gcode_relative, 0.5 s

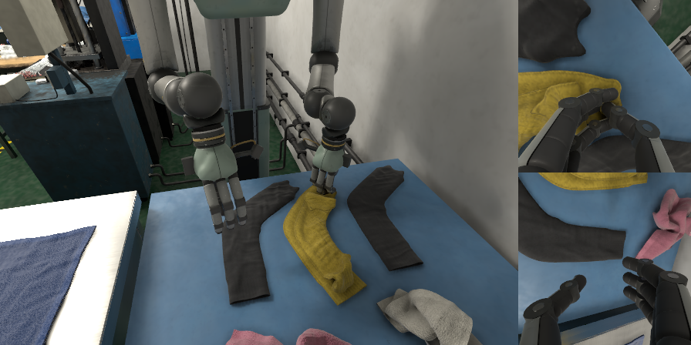R 525 -126 981, 37 6 -93, 92 14 37, 50, tips 0 -35 145, 23 32 146, 0 33 147, -23 33 146. L 369 169 862, -1 0 -100, -61 79 0, 0, tips 0 5 144, 23 8 141, 0 -11 148, -23 8 141. Base. Camera 898 -130 1378, -77 15 -62, 21 98 -2

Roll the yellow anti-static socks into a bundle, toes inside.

T1 G91 G1 X0.4 Y0.1 Z-0.2 A0.0 B0.0 C0.0 S50.0
T2 G91 G1 X7.5 Y-8.5 Z25.0 A1.8 B1.7 C0.9 S0.2
T2 M100 (middle) 0.0 1.1 -0.7
